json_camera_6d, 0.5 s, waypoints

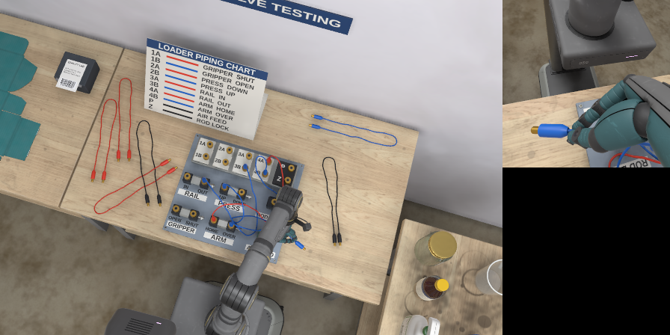R 131 229 1821, 52 38 76, -78 57 25, 0, tips 13 32 105, 14 44 106, 6 38 53. Base. Camera 1957, 2 -29 -96
{"arm": {"position": [0.131, 0.229, 1.821], "rotation": [0.338, 0.731, -0.593, -0.782, 0.568, 0.255], "gripper": 0.000, "thumb": [0.013, 0.032, 0.105], "index": [0.014, 0.044, 0.106], "middle": [0.006, 0.038, 0.053]}, "base": [0.000, 0.000, 0.000]}

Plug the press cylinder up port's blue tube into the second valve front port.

{"arm": {"position": [0.014, 0.065, 1.841], "rotation": [0.190, 0.981, -0.040, -0.911, 0.192, 0.365], "gripper": 0.000, "thumb": [0.014, 0.045, 0.101], "index": [0.016, 0.032, 0.101], "middle": [0.006, 0.038, 0.053]}, "base": [0.000, 0.000, 0.000]}
